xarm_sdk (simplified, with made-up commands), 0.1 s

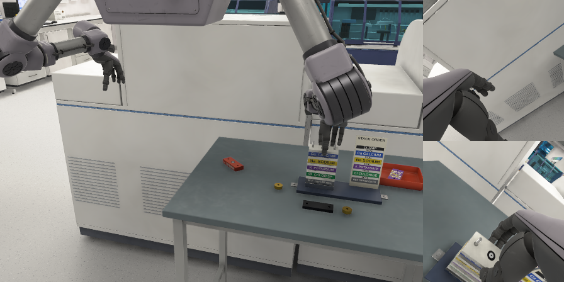R 317 -385 150, 0 2 -100, 100 5 0, 40, tips 15 19 124, 23 74 126, 5 73 126, -13 72 122, -32 67 110. L 397 395 289, 0 0 -100, -100 0 0, 96, tips 15 12 123, 26 -105 124, 5 -106 125, -16 -106 122, -40 -102 103. Base. Camera -837 -344 628, 89 26 -38, 27 -96 -1
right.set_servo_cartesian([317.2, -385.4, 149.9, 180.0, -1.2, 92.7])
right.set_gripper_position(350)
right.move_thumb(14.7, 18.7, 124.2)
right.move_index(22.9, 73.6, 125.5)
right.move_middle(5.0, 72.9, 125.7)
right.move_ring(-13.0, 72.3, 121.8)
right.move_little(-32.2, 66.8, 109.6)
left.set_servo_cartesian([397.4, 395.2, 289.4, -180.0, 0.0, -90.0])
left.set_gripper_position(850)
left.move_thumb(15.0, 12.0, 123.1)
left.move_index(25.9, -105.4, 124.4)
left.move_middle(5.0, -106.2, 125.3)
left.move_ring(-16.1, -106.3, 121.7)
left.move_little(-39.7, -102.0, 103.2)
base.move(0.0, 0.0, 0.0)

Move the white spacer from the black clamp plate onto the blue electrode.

right.set_servo_cartesian([317.1, -385.4, 149.8, 180.0, -1.2, 92.6])
right.set_gripper_position(359)
right.move_thumb(14.7, 17.7, 124.2)
right.move_index(22.8, 74.2, 125.5)
right.move_middle(5.0, 73.7, 125.7)
right.move_ring(-13.0, 73.0, 121.9)
right.move_little(-32.2, 67.8, 109.6)
base.move(0.1, -0.2, 0.0)
